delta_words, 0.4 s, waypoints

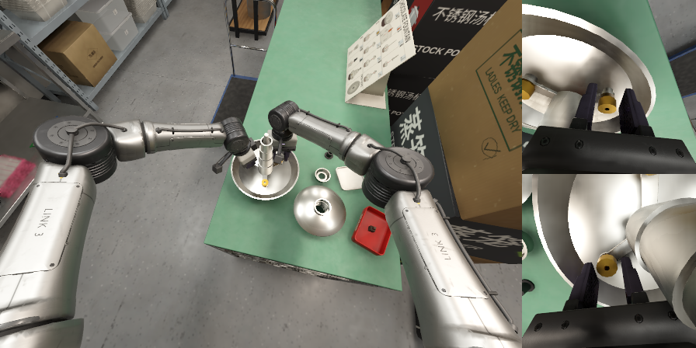R 69 624 374, 0 98 -19, -100 0 -1, 33. L -50 624 356, 16 98 10, -51 0 86, 33. Base. Camera 716, 0 90 43, 100 0 0

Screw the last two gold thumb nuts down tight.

R right 0 tipaway 0 close 33 L right 0 close 33 B500500500
